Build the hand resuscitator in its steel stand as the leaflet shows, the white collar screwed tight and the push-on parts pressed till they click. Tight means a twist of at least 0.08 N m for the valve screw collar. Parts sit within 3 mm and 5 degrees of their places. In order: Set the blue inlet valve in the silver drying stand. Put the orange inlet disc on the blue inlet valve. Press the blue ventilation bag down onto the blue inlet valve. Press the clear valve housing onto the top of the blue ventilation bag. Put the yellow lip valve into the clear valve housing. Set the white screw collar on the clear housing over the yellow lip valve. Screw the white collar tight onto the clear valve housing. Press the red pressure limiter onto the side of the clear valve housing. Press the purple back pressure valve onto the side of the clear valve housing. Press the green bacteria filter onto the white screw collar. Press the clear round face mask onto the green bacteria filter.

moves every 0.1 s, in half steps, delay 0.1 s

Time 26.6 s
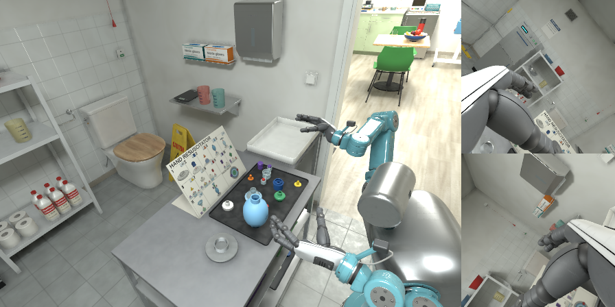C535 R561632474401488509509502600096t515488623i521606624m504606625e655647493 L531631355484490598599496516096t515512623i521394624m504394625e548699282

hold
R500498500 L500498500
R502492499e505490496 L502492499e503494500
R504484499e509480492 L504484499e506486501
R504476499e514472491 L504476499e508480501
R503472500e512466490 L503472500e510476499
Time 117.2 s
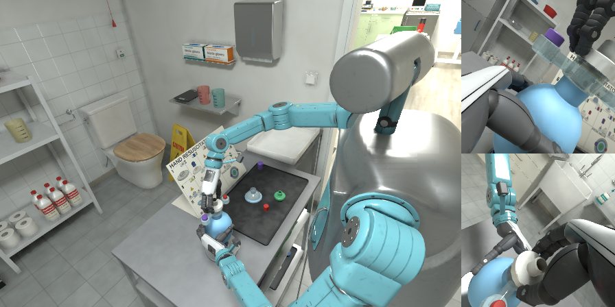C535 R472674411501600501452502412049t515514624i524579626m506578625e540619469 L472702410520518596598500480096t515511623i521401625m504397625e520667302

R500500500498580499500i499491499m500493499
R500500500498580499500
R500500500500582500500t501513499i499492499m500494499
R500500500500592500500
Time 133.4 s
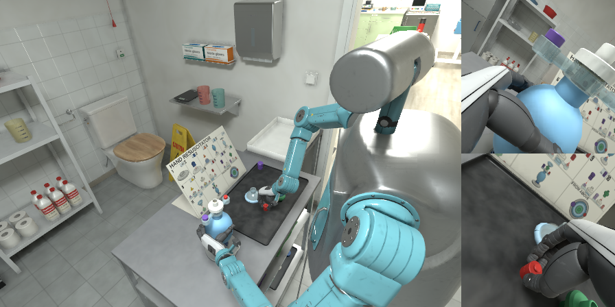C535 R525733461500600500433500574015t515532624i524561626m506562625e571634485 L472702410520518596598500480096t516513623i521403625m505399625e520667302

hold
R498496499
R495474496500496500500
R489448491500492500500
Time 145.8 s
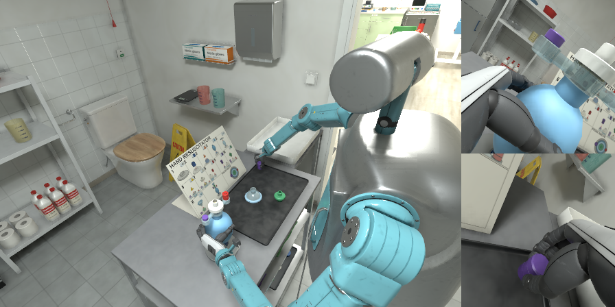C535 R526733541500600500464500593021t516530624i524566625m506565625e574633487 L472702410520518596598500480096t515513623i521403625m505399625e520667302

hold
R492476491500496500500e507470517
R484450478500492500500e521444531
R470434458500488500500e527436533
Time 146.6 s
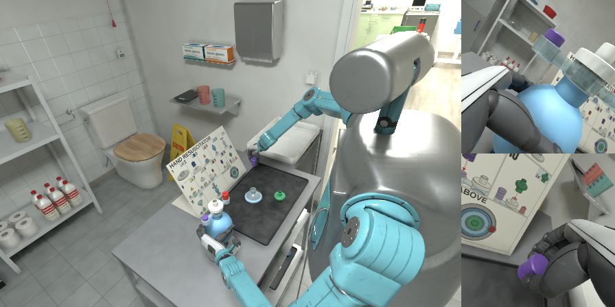C535 R515714525500600500449500586021t516530624i525565625m506565625e580616495 L472702410520518596598500480096t516513623i521403625m505399625e520667302

R445438426497478500500e498466506
R445438426497478500500e487470502
R445438426500478500500
R443438425500478500500
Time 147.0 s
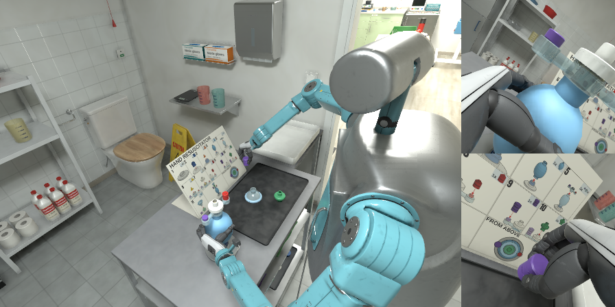C535 R503700509500600500436500577021t516530624i525565625m506565625e578609496 L472702410520518596598500480096t516513623i521403625m505399625e520667302

R445438426500478500500
R445438426498478499500
R446440425498478499500e465470491
R446440422500478500500e462468489
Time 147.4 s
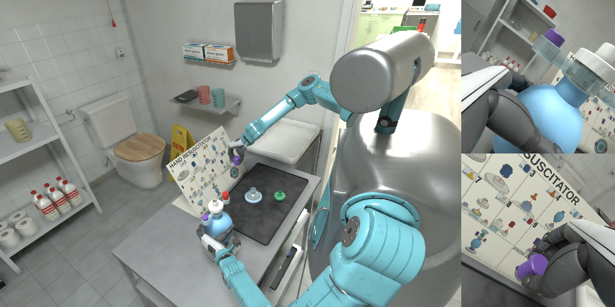C535 R491687493500600500424500565021t516530624i525565625m506565625e572603494 L472702410520518596598500480096t516513623i521403625m505399625e520667302

R450442420500478500500e462470486
R454446415499478502500e463474484
R458452411497478500500e460478482
R462458406498478499500e456480478
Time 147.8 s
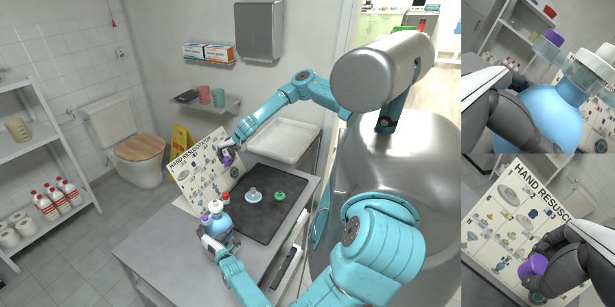C535 R482676478500600500416500554021t516530624i525565625m506565625e566599492 L472702410520518596598500480096t516513623i521403625m505399625e520667302

R466462402500478500500e456480475
R473466397500478500500e455482472
R477470395500478500500e455482469
R478474394500478500500e453484465
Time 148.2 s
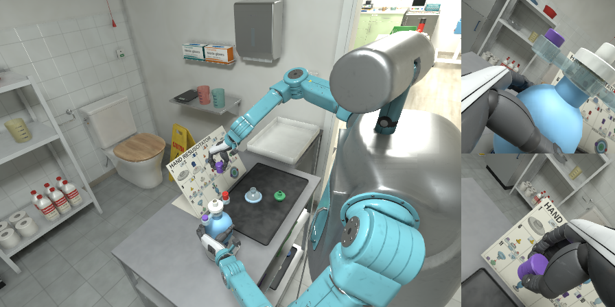C535 R475668456500600500408500539021t516530624i525565625m506565625e556595487 L472702410520518596598500480096t516513623i521403625m505399625e520667302

R478476394498478499500e450486460
R478476394498478499500e452490458
R478474394499478502500e453490454
R479474392499478502500e454488450
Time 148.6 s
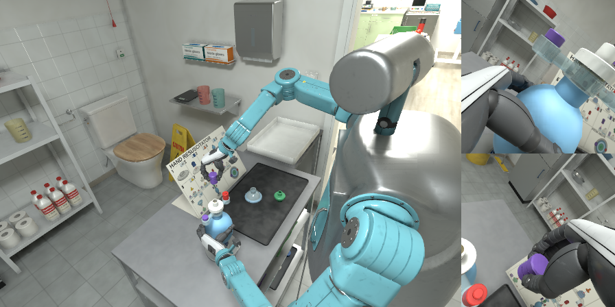C535 R471663433501600500403501523021t516530624i525565625m506565625e546592478 L472702410520518596598500480096t516513623i522403625m505399625e520668302

R481476394500480500500e455486445
R480486395500480500500e453496438
R480496398500478500500e457504439
R482520416499482502500e465520449
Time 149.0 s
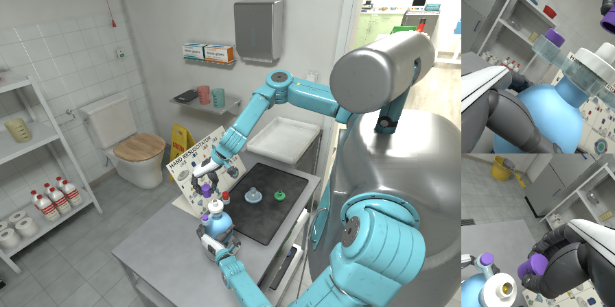C535 R466659411501600500400501508021t516530624i525565625m506565625e536589466 L472702410520518596598500480096t516513623i521403625m505399625e520667302

R488538440499486502500e471528457
R493546468
R499544489
R501528498i496484494
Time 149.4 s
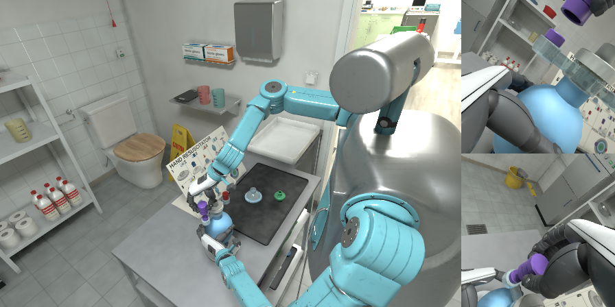C535 R464668399500600500400500499021t516530624i525565625m506565625e529596457 L472702410520518596598500480096t516513623i521403625m505399625e520668302

hold
hold
hold
R500506500
R498510499
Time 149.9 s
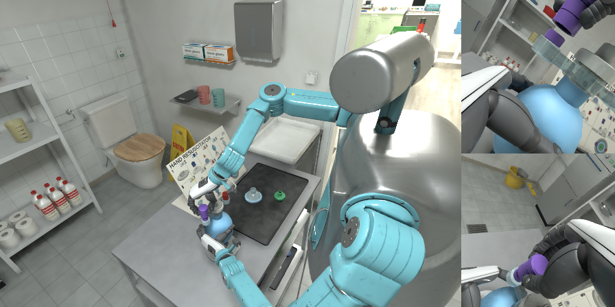C535 R464669399500600500400500499021t516530624i523566625m506565625e529597457 L472702410520518596598500480096t516513623i521403625m505399625e520668302

R500512497
R500510500
R500506500
hold
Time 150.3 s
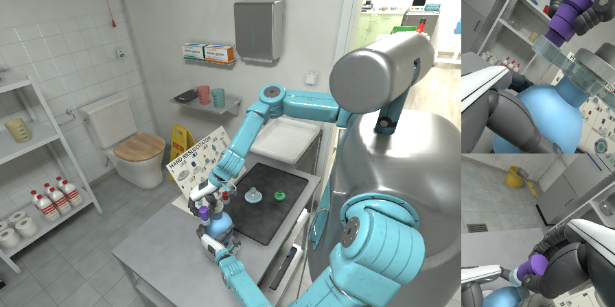C535 R464671399500600499400500499021t516529624i523565625m506565625e529598456 L472702410520518596598500480096t516513623i521403625m505399625e519668302

hold
R502508501 L502500501
R503516503
R503520503 L503500503
R505524504 L503500505
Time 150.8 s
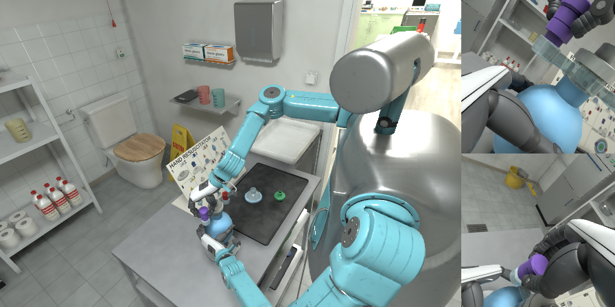C535 R464672399500600499400500499021t516529624i523565625m506565625e529599456 L472702410520518596598500480096t516513623i521403625m505399625e519668302

R505528504
R505532504 L505500507
R506538505t503531488i498486496
R508540507 L505502510
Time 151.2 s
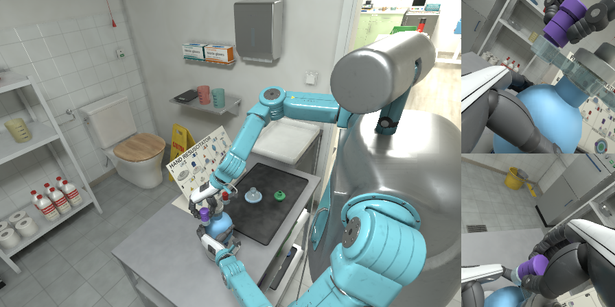C535 R465674399499600499400499499021t516529624i523565624m506564624e529601457 L472702410520518596598500480096t515513623i521402625m504399625e520668302

R508536507
hold
hold
R505528507 L505500507
R503520505e498500496 L503500505
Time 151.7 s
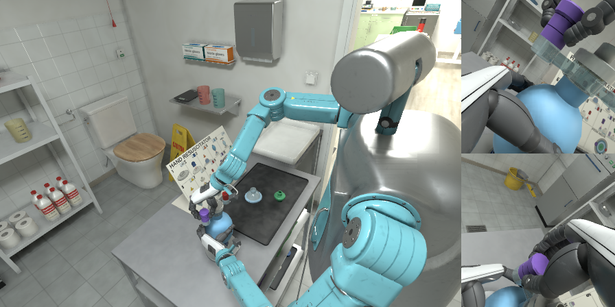C535 R465675399498600499400498499021t516529624i523566625m506565624e529601457 L472702410520518596598500480096t515513623i521402625m504398625e519668302

R502512504 L502502504
R500506503t502523492i499489497m500489496 L502502501
R499506502t500508498i500496499m500496499
Rt500499500i500501500m500501500
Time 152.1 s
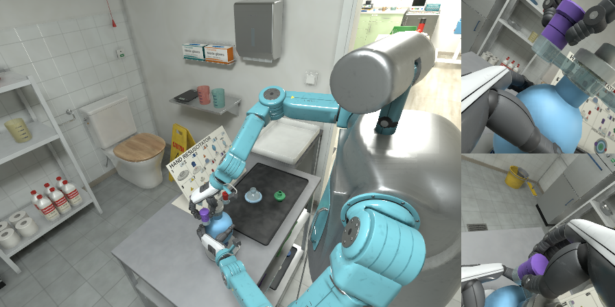C535 R465674399500600499400500500021t516529624i524566625m506565625e529600456 L472702410520518596598500480096t516513623i521402625m505398625e520668302

R502506501t500499500 L502500501
Rt500499500i499502500m500502500
Rt500499500i499502500m500502500
Rt500494500i500506500m500506500
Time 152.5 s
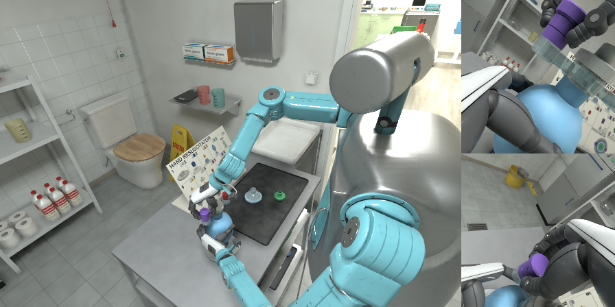C535 R465675399500600500400500500027t516526624i523568625m506567625e529600456 L472702410520518596598500480096t516513623i521403625m505399625e520668302

Rt499492500i500508500m500507500
Rt499494500i501505500m500505500
Rt500498500i500501500
hold
R498496499
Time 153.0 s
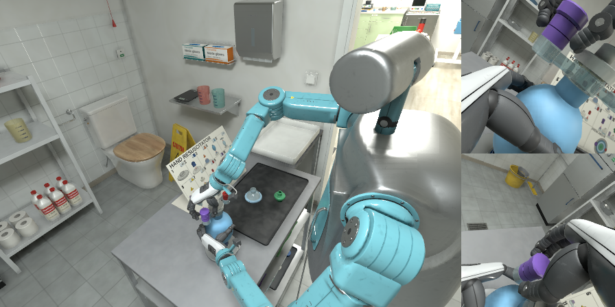C535 R465675399500600500400500500040t515519624i524575625m506574625e529600456 L472702410520518596598500480096t516513623i521403625m505399625e520668302

R498494499 L498502499
hold
R500498500
hold
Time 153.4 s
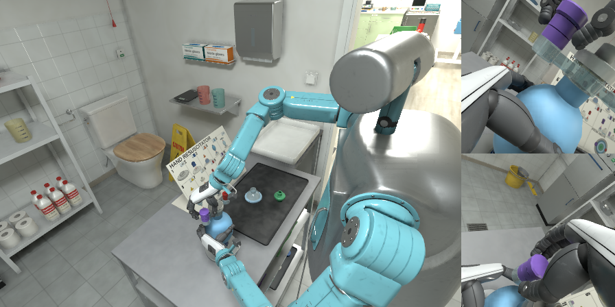C535 R464674399500600499400500500039t515520624i523574625m506574625e529600456 L472702410520518596598500480096t516513623i521403625m505399625e520667302

hold
R502476501t500499500m500501500
R506450505500504500500t500501500i500499500m500499500
R524436524500512500500t500504500 L500500500
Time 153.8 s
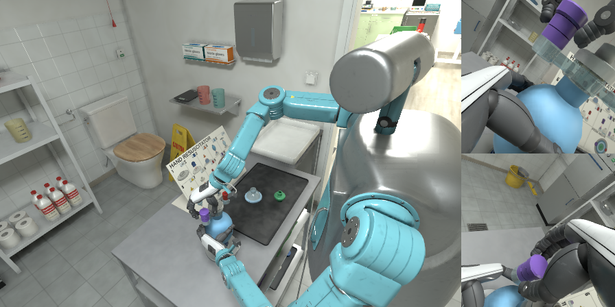C535 R465672399500600499400500500039t515520624i523574625m506574625e529599456 L472702410520518596598500480096t516513623i522403625m505399625e520668302

R546440545500520500500t500501500m500499500e529450543
R563464562500524500500
R573490571500528500500
R578512575501528498500
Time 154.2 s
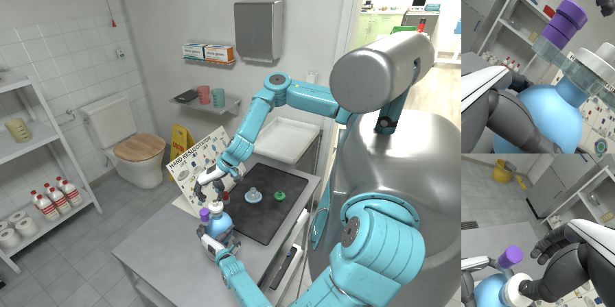C535 R473661407499600499401500512037t516521624i523573625m506573625e535590465 L472702410520518596598500480096t516513623i521403625m505399625e520667302

R577522577501528498500e548504557
R578526575500528497500e551508554
R576528574500528497500e552514550
R575534572501528498500e553518549
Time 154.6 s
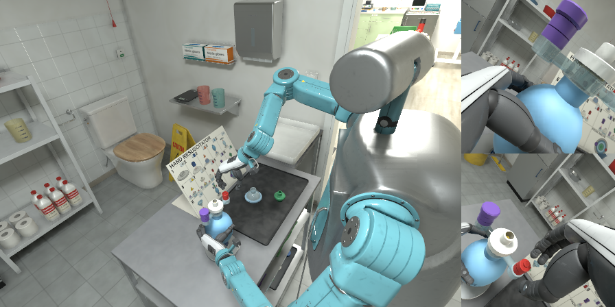C535 R490664424499600499405500532037t515521624i523573625m506573625e545591478 L472702410520518596598500480096t516513623i521403625m505399625e520667302

R573540571500528500500e554524541
R573546568500528500500e557530541
R572550567501528498500e553534533
R567556566501530498500e553536530
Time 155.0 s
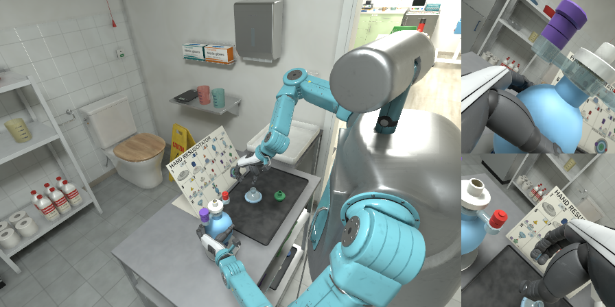C535 R506672439499600499414500551037t515521624i523573625m506573625e557596488 L472702410520518596598500480096t516513623i521403625m505399625e520667302

R564560563501528498500e556540527
R564564561501528498500e564552526
R564566561500528500500e570554520
R561566561500528500500e573552516
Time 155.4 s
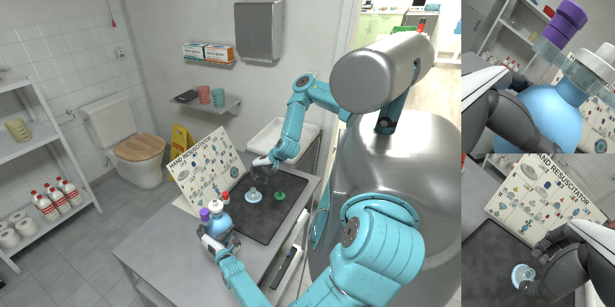C535 R521686454500600500429500570037t515521624i523573625m506573625e574608495 L472702410520518596598500480096t516513623i521403625m505399625e520667302

R561566561501528498500
R562568559501528498500
R561568558500526500500e558530503
R553566551500522500500
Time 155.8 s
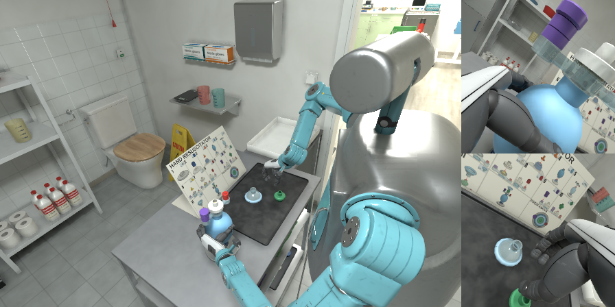C535 R535701467500600500445500583037t515521624i523573625m506573625e588616496 L472702410520518596598500480096t516513623i521403625m505399625e520668302

R544562544500520500500
R530556529500514500500
R517548517500508500500
R506528505
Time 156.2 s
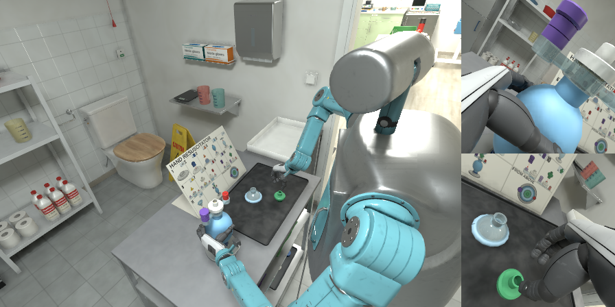C535 R543712475500600500455500589037t515521624i523573625m506573625e591619496 L472702410520518596598500480096t516513623i521403625m505399625e520668302

hold
R500500500
hold
R500502500
R500514500
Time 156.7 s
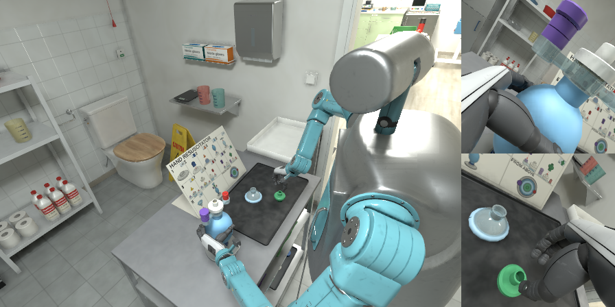C535 R544716476500600500456500590037t515521624i523573625m506573625e591621495 L472702410520518596598500480096t516513623i521403625m505399625e520668302

R498528499t500502500i500499500m500498500
R500534497t500504500i500496500m500496500
R500536497
R500532500t499500500i500501500m500501500 Lt500467505
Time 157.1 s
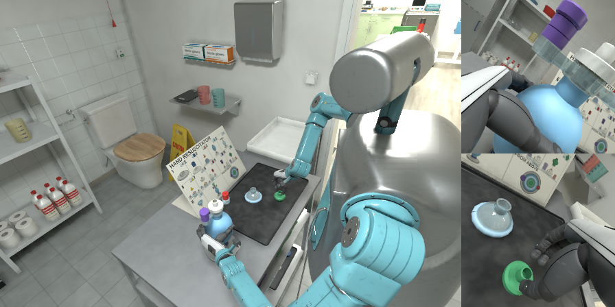C535 R544723475500600500456501590031t516524624i523570625m506570625e588625494 L472702410520518596598500480096t516513623i521403625m505399625e520668302

R500526500t500505499i500499500m500498499e501520493
R500514500t500501500m500499500
Rt500505499m500497500
Rt501513497i500494499m500494499
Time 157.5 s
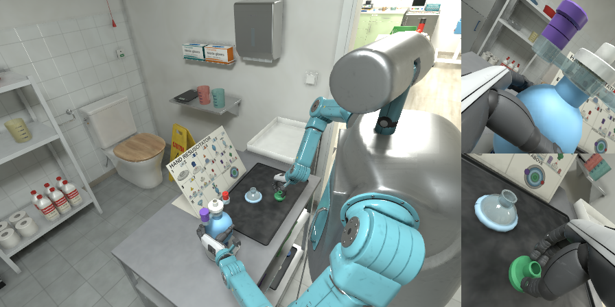C535 R544726475500600499456501590028t515526624i523569625m506569625e588628493 L472702410520518596598500480096t516513623i521403625m505399625e520668302

R500500500t500501501i500497501m500497501
Rt500500502i500497501m500497501
Rt499493502i500502501m500497501
Rm500495500
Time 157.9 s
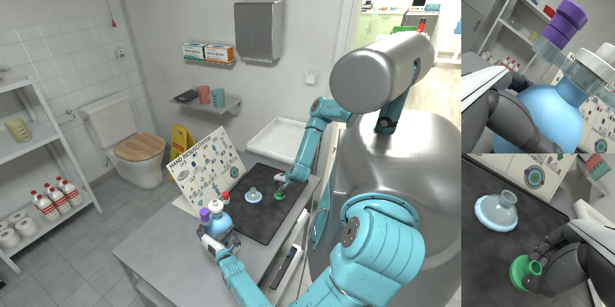C535 R544726475500600500456500590021t515529625i523566626m506564625e588628493 L472702410520518596598500480096t516513623i521403625m505399625e520668302

Rm500495500
Rm500495500
Rm500494500
Rm500494500
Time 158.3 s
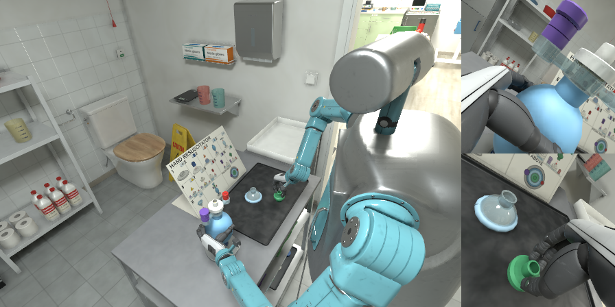C535 R544726475500600500456500590022t515526625i523568626m506558626e588628493 L472702410520518596598500480096t516513623i521403625m505399625e520668302

Rm500494500
Rt500504499i500498499m500499499
Rt501513497i500493498m500496497
Rt502520495i499490498m499493496
